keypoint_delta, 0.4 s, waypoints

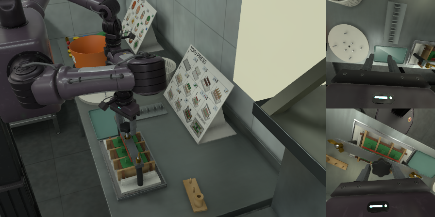R -152 819 1027, 0 100 0, -75 0 67, 59. L -227 777 1407, 0 100 0, 35 0 -94, 40. Base. Camera 1008, -1 58 81, 100 2 0

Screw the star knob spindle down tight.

R500499501511501530487501471 L500500500 B500500500
